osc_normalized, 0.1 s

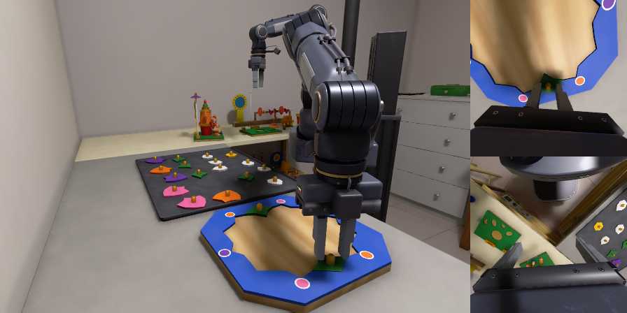R 342 -90 281, 0 0 -100, 0 100 0, 110. L 26 787 44, 0 0 -100, -94 -35 0, 28. Base. Camera 56 1183 304, 29 -92 -27, -95 -30 -2

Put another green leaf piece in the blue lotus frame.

[0.000, 0.000, 0.000, 0.000, 0.000, 0.000, -1.00, 0.025, -0.041, 0.034, -0.012, 0.001, -0.027, 0.49, 0.000, 0.000, 0.000]
